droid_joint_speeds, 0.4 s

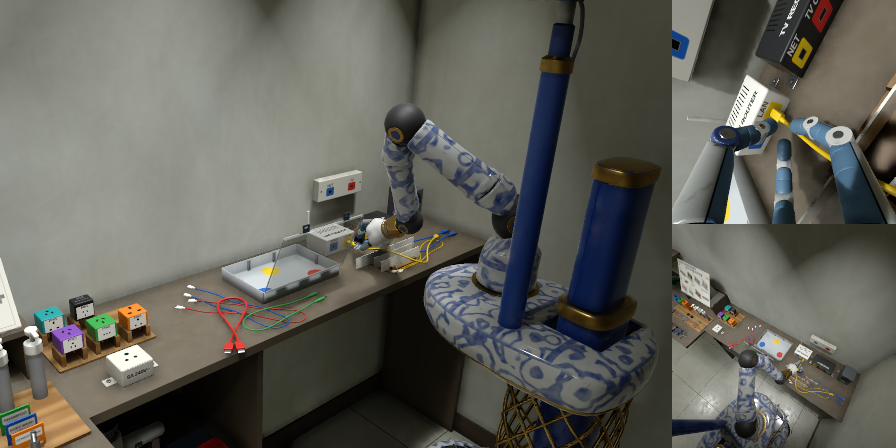R joints -39 51 -35 135 2 -51 -152, 568 4 852, 82 -10 -56, -56 -1 -83, 19, tips 0 -17 147, 15 9 146, -15 9 146. Torso joints 531. Base. Camera -658 1169 1556, 71 -61 -36, -64 -77 5

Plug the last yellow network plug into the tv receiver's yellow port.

[-0.03, -0.33, -0.09, -0.04, -0.05, 0.62, 0.03, 0.87, 0.000, 0.000, 0.000, 0.000, 0.000, 0.000, 0.000, 0.000, 0.000, 0.000, 0.000, 0.000, 0.000]
